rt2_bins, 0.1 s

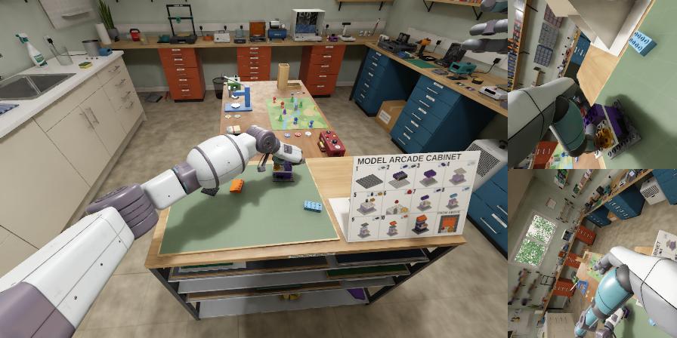R 520 -417 617, 72 69 -12, 61 -70 -38, 119, tips 21 -14 152, 30 130 154, 6 130 155. L 797 -204 70, 49 -9 -86, 8 99 -6, 15, tips 22 -33 132, 26 -83 136, 9 -55 79. Camera 142 -6 669, 72 -5 -69, -7 -100 0

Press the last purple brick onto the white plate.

0 128 128 128 128 128 128 0 128 128 128 128 128 128 128 128 128 128 128 128 128 128 128 214 128 131 129 127 126 128 128 128 128
